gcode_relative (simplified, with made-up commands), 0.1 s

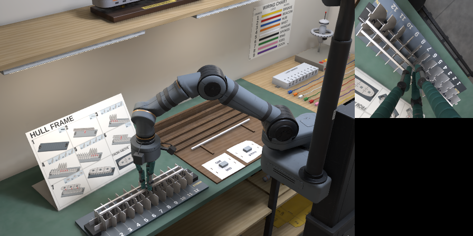R 375 506 83, 1 -1 -100, -100 0 -1, 12. Base. Camera -621 1228 1125, 64 -56 -53, -65 -76 1

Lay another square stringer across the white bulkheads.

G91 G1 X0.3 Y0.0 Z-0.9 A0.0 B0.0 C0.0 S0.1
